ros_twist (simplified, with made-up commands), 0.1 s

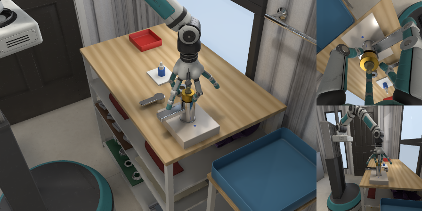R 520 -433 165, 0 0 -100, 12 99 0, 58, tips 0 -37 146, 103 -33 137, 22 30 146, -22 30 147, -104 -34 136. Base. Camera -137 -1143 937, 45 61 -65, 78 -62 -4

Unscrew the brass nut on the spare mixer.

twist: {linear: {x: 0.000, y: 0.000, z: 0.000}, angular: {x: 0.00, y: 0.00, z: -1.93}}
gripper: {position: 0.058}
thumb: {thumb_x: 0.000, thumb_y: 0.000, thumb_z: 0.000}
index: {index_x: 0.000, index_y: 0.000, index_z: 0.000}
middle: {middle_x: 0.000, middle_y: 0.000, middle_z: 0.000}
ring: {ring_x: 0.000, ring_y: 0.000, ring_z: 0.000}
little: {little_x: -0.013, little_y: -0.004, little_z: -0.011}
cmd_vel: {linear: {x: 0.000, y: 0.000}, angular: {z: 0.00}}
